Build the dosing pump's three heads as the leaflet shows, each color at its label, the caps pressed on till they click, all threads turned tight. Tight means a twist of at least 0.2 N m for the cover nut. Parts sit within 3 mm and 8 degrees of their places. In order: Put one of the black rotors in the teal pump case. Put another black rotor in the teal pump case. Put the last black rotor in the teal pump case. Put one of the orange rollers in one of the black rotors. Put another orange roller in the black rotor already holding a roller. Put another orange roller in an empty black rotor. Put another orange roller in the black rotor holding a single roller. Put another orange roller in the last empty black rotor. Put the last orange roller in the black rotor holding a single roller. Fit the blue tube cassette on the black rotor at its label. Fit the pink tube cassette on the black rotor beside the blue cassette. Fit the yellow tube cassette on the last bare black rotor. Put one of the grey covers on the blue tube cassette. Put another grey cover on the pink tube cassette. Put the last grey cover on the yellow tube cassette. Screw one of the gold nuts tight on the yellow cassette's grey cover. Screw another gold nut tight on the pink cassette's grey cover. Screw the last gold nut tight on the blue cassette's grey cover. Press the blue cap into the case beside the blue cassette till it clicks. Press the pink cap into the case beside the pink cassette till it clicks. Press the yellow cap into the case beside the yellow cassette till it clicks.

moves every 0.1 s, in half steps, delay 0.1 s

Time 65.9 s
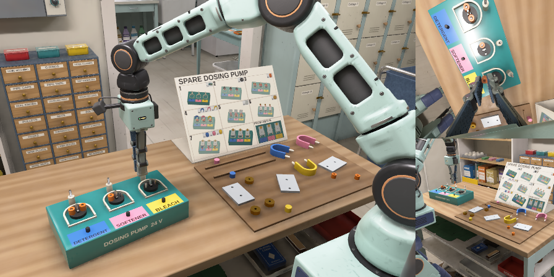C527 R455618436501600500449501586014e533518409

R439544488501484503500
R473544497501490503500
R494526500501494503500
hold
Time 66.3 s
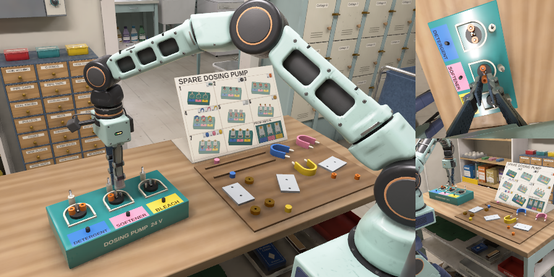C527 R447626435501600500442500581014e526526410

hold
hold
R504508506
R508514509
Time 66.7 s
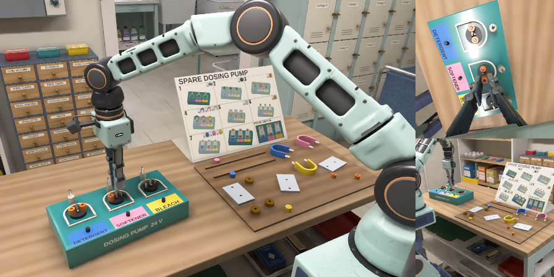C527 R447627435500600501441500581014e526526410

R506516506
R504512501
R500512500
R500512500
